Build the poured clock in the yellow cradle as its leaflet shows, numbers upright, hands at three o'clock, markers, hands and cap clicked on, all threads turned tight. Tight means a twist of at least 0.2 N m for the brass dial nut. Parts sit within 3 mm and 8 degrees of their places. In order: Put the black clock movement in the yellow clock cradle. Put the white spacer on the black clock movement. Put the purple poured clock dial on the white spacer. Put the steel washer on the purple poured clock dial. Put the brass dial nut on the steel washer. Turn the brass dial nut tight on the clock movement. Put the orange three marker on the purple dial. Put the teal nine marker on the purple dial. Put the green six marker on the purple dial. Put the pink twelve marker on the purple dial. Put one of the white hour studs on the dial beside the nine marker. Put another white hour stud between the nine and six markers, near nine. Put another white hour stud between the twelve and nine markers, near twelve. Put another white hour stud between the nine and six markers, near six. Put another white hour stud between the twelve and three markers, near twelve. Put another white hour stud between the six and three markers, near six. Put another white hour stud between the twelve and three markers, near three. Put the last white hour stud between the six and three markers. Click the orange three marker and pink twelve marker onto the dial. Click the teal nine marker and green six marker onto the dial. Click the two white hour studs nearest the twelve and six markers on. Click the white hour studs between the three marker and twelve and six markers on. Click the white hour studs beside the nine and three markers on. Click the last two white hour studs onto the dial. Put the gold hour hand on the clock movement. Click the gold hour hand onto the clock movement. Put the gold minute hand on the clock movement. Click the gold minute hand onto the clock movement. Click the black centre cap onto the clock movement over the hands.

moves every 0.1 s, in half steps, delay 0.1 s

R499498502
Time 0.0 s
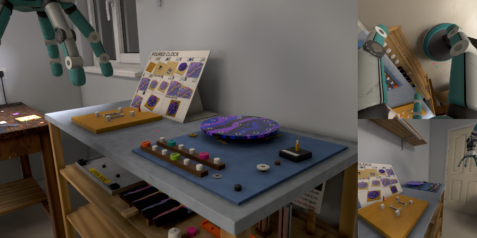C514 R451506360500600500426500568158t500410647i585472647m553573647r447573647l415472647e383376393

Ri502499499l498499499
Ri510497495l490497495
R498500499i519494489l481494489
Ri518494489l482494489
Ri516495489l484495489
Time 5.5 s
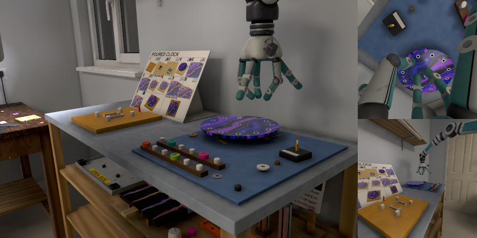C514 R555533442500600500445500583025t500479646i613463629m512517646r488517647l388464630e465428417

B506484490
hold
hold
hold
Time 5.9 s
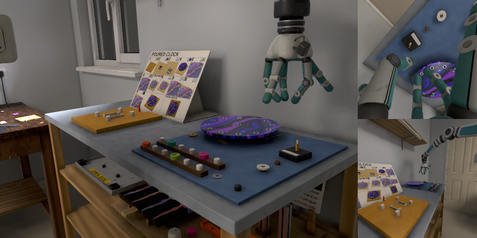C514 R564532431500600500448499585025t500479646i613463629m512517646r488517647l388464630e473427409

hold
hold
hold
hold
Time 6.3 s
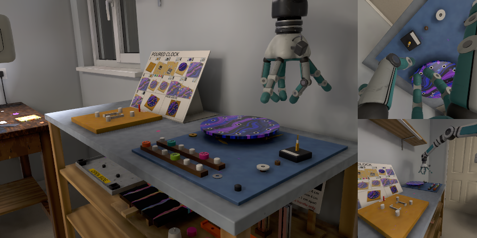C514 R564532432500600500448500585025t500479646i613463629m512517646r488517647l388464630e473428409

hold
R498502500
R498516500e502522500
R498534500e502538500
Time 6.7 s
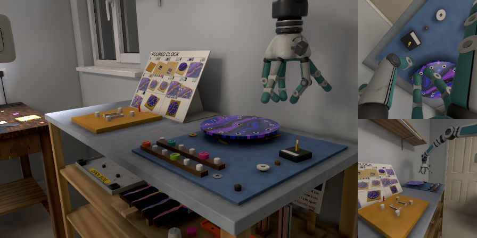C514 R564532432500600500448500585025t500479646i613463629m512517646r488517647l388464630e473428409

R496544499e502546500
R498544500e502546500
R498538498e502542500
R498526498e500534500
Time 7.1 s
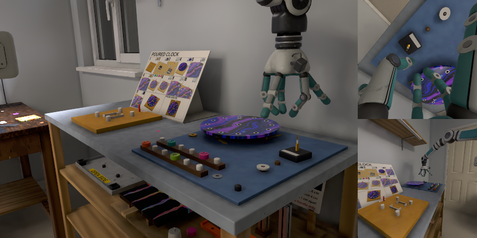C514 R564542432500600500448500585025t500479646i613463629m512517646r488517647l388464630e474437409

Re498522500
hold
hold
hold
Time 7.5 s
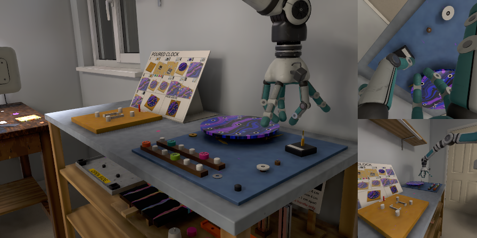C514 R564546432500600500448500585025t500479646i613463629m512517646r488517647l388464630e473441409

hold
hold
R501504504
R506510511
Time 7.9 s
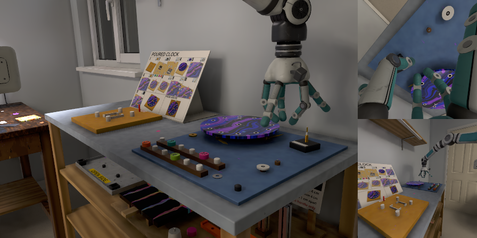C514 R564546432500600500448500585025t500479646i613463629m512517646r488517647l388464630e473441409

R513520520
R518526525
R515524521
R508514511
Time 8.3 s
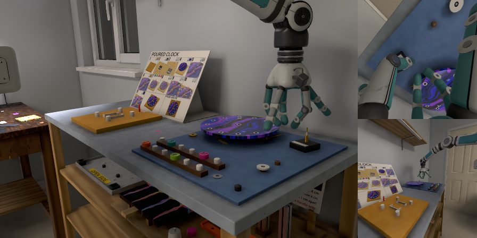C514 R566549435500600500448500585025t500479646i613463629m512517646r488517647l388464630e475450411

R501504504
hold
hold
R491492509
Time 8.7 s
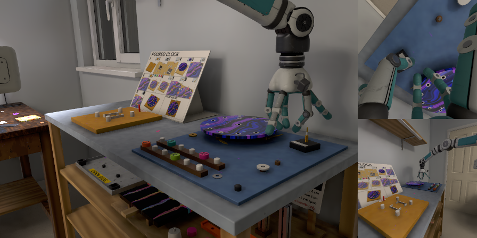C514 R568552438500600500448500585025t500479646i613463629m512517646r488517647l388464630e476454412

R483486520
R468474537
R453464553
R446460560
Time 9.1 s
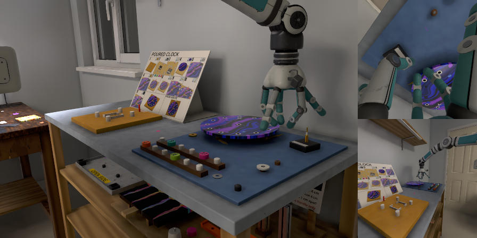C514 R565550442500600500448500585025t500479646i613463629m512517646r488517647l388464630e474448414

R448462557
R463472543
R478484525
R489492508
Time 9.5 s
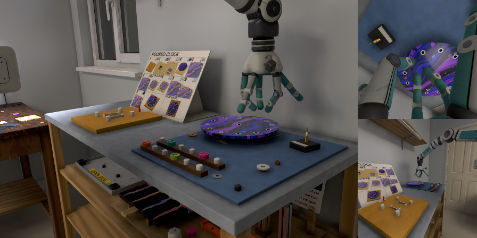C514 R555542455501600500448500585025t500479646i613463629m512517646r488517647l388464630e468437419

hold
hold
hold
B501496500
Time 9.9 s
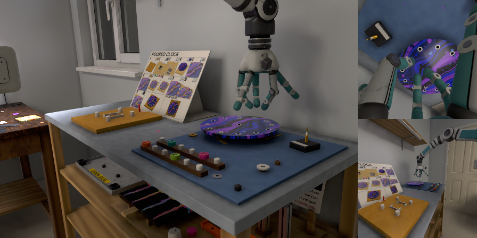C514 R553541456500600500448500585025t500479646i613463629m512517646r488517647l388464630e467436420

B505485500
B510470499
B514458499
R505502493 B516453499
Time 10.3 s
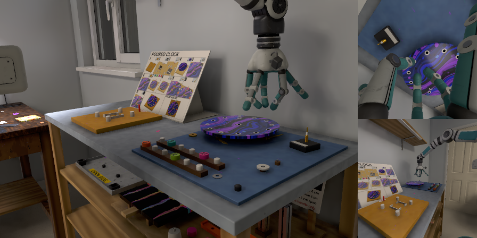C514 R561541451500600500448500585025t500479646i613463629m512517646r488517647l388464630e474436416

B515455499
B512463499
B508477500
hold
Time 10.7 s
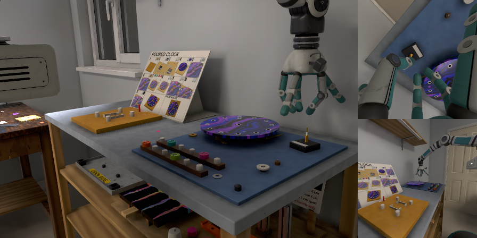C514 R578542438500600500448499586025t500479646i613463629m512517646r488517647l388464630e490436404

hold
hold
hold
hold
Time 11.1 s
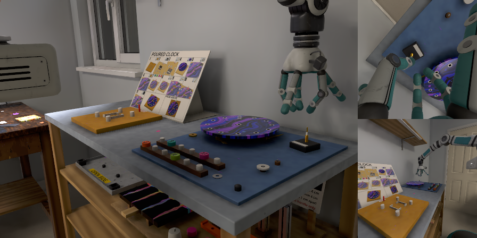C514 R578541439500600500448500585025t500479646i613463629m512517646r488517647l388464630e492435403

hold
hold
hold
R502504502
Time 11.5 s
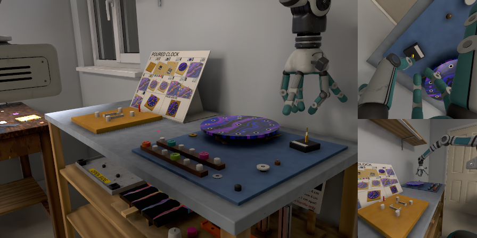C514 R578541439500600500448500586025t500479646i613463629m512517646r488517647l388464630e492436403

R509514507
R516526515
R521532521
R518528517
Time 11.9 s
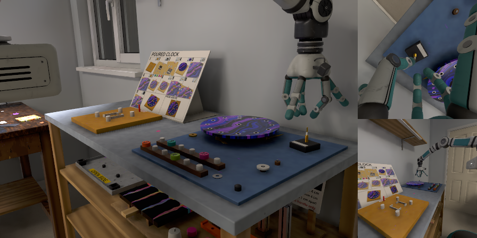C514 R581546441500600500448500586025t500479646i613463629m512517646r488517647l388464630e494441404

R511518510
hold
hold
R498498500
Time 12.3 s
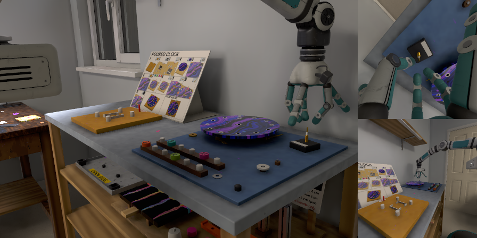C514 R583549444500600500448500585025t500479646i613463629m512517646r488517647l388464630e496449406

hold
R498500498
R495508491
R492520487
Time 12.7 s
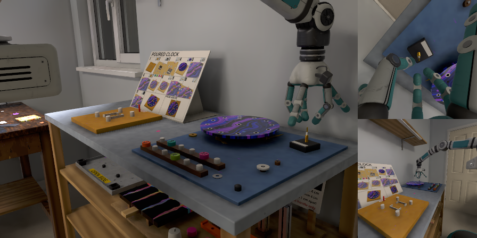C514 R583550443500600500448500585025t500479646i613463629m512517646r488517647l388464630e496450406

R494528489
R495534493
R497534495
R498528498t500502500m499499500r501499500
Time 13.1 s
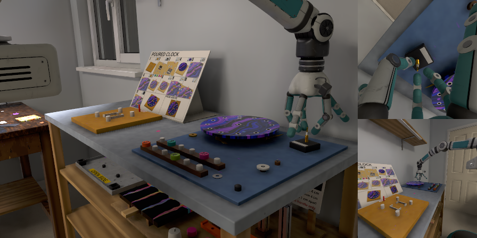C514 R582557442500600500448500585025t500479646i613463629m512517646r488517647l388464630e496451406

R498520498t500505500m497496500r503496500
R498516498
R498506500t500505500m497496500r503496500
Rt500505500m497496500r503496500
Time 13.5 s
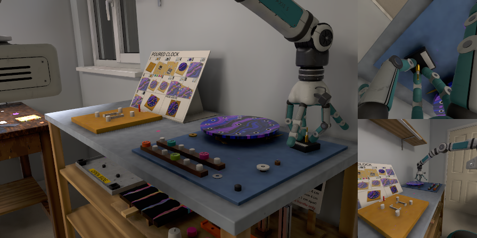C514 R583562441500600500448500585017t500484647i613463629m510514647r490514647l388464630e497455406

Rt500505500m497496500r503496500
R498498498t500505500m497496500r503495500
Rt500505500m497495500r504495500
Rt500505500m496495500r504495500
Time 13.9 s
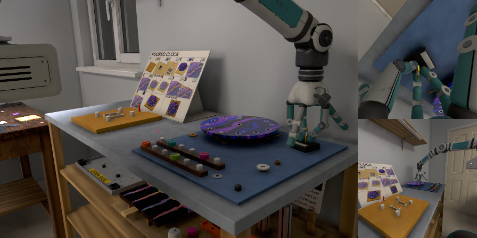C514 R583562442500600500448500585007t500489647i613463629m507510647r493509647l388464630e497455406

Rt500500499m499499499r505494501
R498488500t500505496i499500501m496495496r504496496l500500499
R496472499t500510493i496501503m494492493r506492492l502500502
R485448504t500513492i493502506m493491493r506492491l505501504
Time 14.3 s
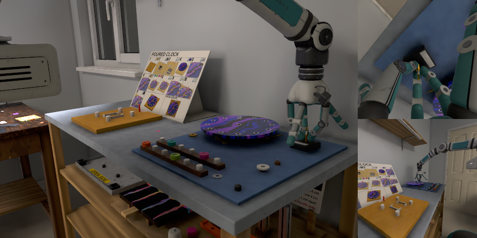C514 R582561442500600500448500586004t500489647i613463629m507508648r495506649l389464631e497455406

R468432513t500510494i494502505m495493495r504494494l506502505
R435438530500498500500t500510494i494502505m495492495r505494495l507502505
R406456544498496500500t500510495i494502505l506502505
R390474554498494500500t500509495i494502505r505494496l506502504
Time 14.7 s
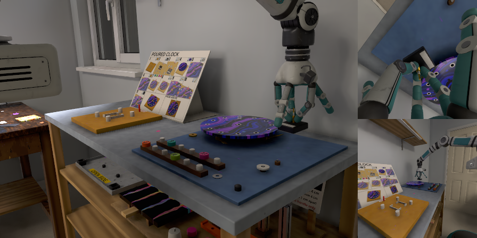C514 R572548447501600500447500585002t500491646i605466636m506508647r495506646l397466637e492439407

R388488557t500510494i494502504m495491494r505493495l506502504
R388498557500496502500t500512493m494490493r506492494l503501502
R388500559502494502500t500513492i498501501m493489492r507491493l504501502
R390502560i496502502
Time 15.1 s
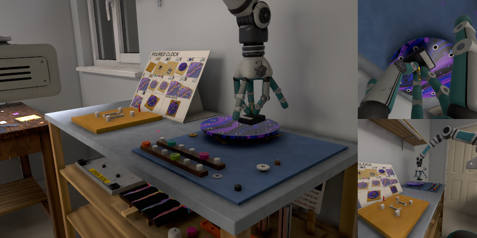C514 R547546460501600500444501583002t500491646i598468641m506508647r495506646l402468641e480423413

R391502560500496502500i495502503m494488493
R391500564500496502500i495502503l503501502
R393500564500496500500i495501502l504501502
R395502565500494500500
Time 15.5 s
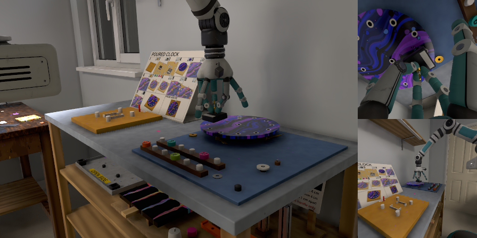C514 R523547474501600500442501581002t500491646i593470643m506508647r495506646l406469643e469417420

R395500567
R396500567502496502500i498501501m493488492r506492494l502501500
R398502569502496502500
R398502571502496502500
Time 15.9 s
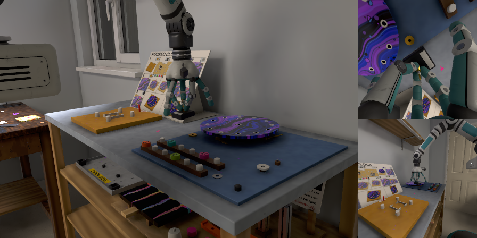C514 R499547490501600500439501579002t500491646i590471645m506508647r495506646l410471645e458414428

R398500573500494500500
R400500573500494500500
R401502574502496502500
R403500576502496502500
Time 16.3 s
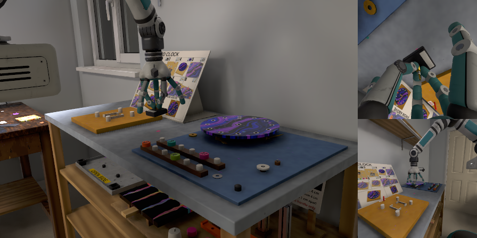C514 R476548507501600499436501577002t500491646i589471645m506508647r495506646l411471644e447417437

R405500578502496500500
R405500580502496500500
R406502581500496502500
R408502581502496502500
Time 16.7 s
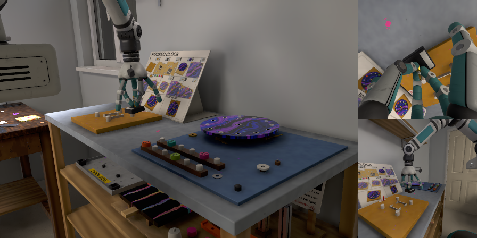C514 R455549525501600499434501575002t500491646i589471645m506508647r495506646l411471644e436423445

R412502582502496500500
R422504571502496500500
R436508557502496500500
R460510536
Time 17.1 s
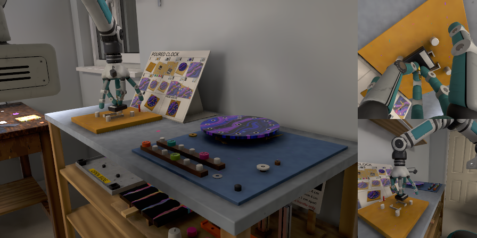C514 R437551543500600499431501573002t500491646i589471645m506508647r495506646l411471644e427436454

R481510519t501512493m493487492l500500501
R493504507
R498500498
hold
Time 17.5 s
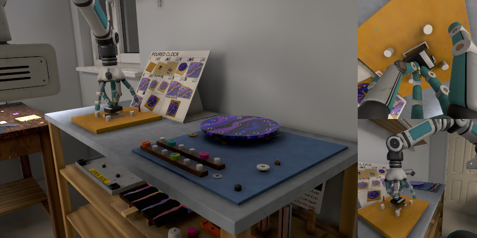C514 R432553547500600500431500572002t500491646i589471645m506508647r495506646l410471645e424443456

hold
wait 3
R503496496t501513492m494487491r505493495
hold
hold
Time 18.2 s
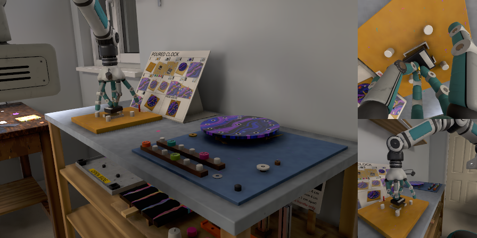C514 R433553547500600500431500572002t500491646i589471645m507508647r495506646l410471645e424443456

hold
R498500498494506501500
R496502499488514500500
R496506499490510496500
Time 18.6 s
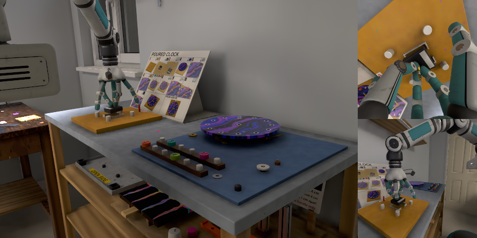C514 R433553547500600497433502575002t500491646i589471645m507508647r495506646l410471645e424444457

R496508499497502491500
R496508497499500492500
R496504497
R497502495
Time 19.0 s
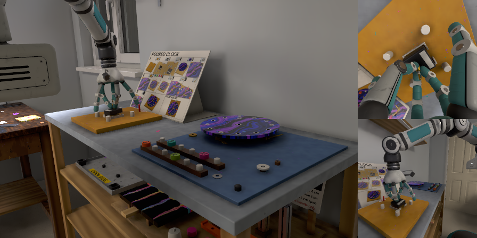C514 R432555548504600493436508576002t500491646i589471645m507508647r495506646l410471645e423450458

R496500497
R494498497
R494498497
R496498497501500504500t501513492m493487491
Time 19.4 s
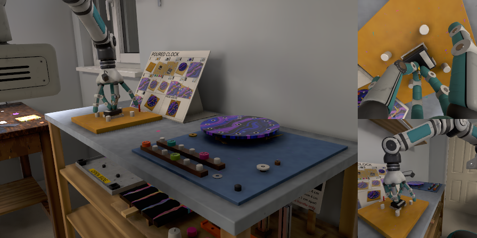C514 R431556548504600493436508576002t500491646i589471645m507508647r495506646l410471645e422451459

R501502496502500510500t501513492
R505504497502500512500t501513492
R505504497502500512500t501513492
R505504497502500510500t501513492r505494496
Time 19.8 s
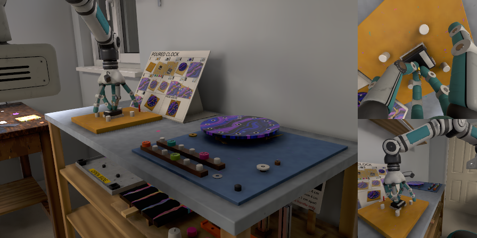C514 R432557548497600495436503576002t500491646i589471645m507508647r495506646l410471645e424451458

R503506496501500508500t501513492
R503506496t501513492
R503504496t501513492
Rt501513492
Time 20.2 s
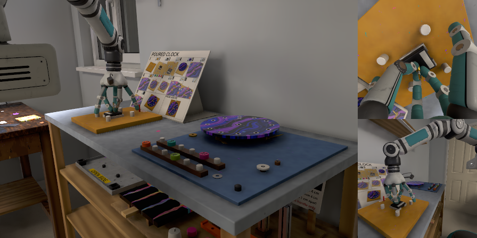C514 R432559548493600495436499576002t500491646i589471645m507508647r495506647l410471645e426452459

Rt501513492
Rt501513492
Rt501513492
Rt501510495m495490494r503495497
Rt500503498m498496498r501498499
Rt500499500m500501500r500501500
Rr500501500
Rm501500500r499501500
Rt500499499m501500499
Rt500497499m502502499r498502499
